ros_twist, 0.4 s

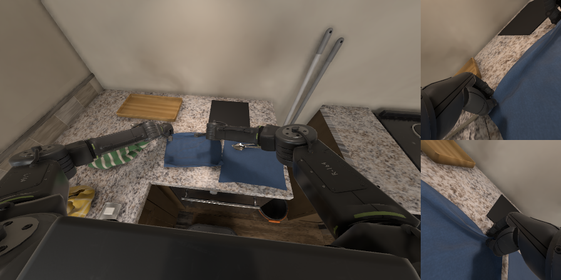R 596 45 925, 7 1 -100, 100 3 7, 0, tips 12 40 101, 19 45 105, 4 46 104, -10 42 102, -23 44 92. L 570 273 925, 9 -1 -100, -99 7 -9, 0, tips 13 -39 101, 18 -48 105, 3 -45 104, -11 -42 102, -23 -43 92. Base. Head 6 54. Camera 123 8 1542, 58 6 -81, 10 -100 0

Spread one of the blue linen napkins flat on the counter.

right_twist: {linear: {x: 0.000, y: 0.001, z: 0.031}, angular: {x: 0.00, y: 0.00, z: 0.00}}
right_gripper: {position: 0.000}
right_thumb: {thumb_x: 0.000, thumb_y: 0.000, thumb_z: 0.000}
right_index: {index_x: 0.000, index_y: 0.000, index_z: 0.000}
right_middle: {middle_x: 0.000, middle_y: 0.000, middle_z: 0.000}
right_ring: {ring_x: 0.000, ring_y: 0.000, ring_z: 0.000}
right_little: {little_x: 0.000, little_y: 0.000, little_z: 0.000}
left_twist: {linear: {x: -0.001, y: 0.000, z: 0.033}, angular: {x: 0.00, y: 0.00, z: 0.00}}
left_gripper: {position: 0.000}
left_thumb: {thumb_x: 0.000, thumb_y: 0.000, thumb_z: 0.000}
left_index: {index_x: 0.000, index_y: 0.000, index_z: 0.000}
left_middle: {middle_x: 0.000, middle_y: 0.000, middle_z: 0.000}
left_ring: {ring_x: 0.000, ring_y: 0.003, ring_z: 0.000}
left_little: {little_x: 0.000, little_y: 0.004, little_z: 0.000}
cmd_vel: {linear: {x: 0.000, y: 0.000}, angular: {z: 0.000}}
head: {pan: 0.00, tilt: 0.00}
